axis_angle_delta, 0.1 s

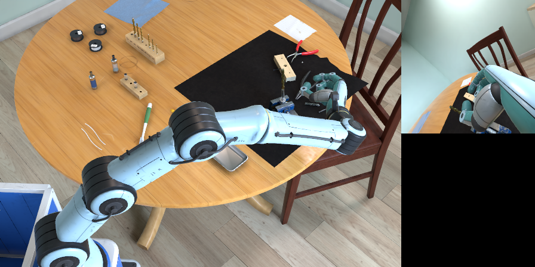R 911 500 205, -67 70 -26, 72 69 0, 12, tips 20 35 128, 21 77 130, 7 52 88, -12 48 78, -26 46 71. Camera 645 -587 1241, -4 64 -77, 100 5 -1

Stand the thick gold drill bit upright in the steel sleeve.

done
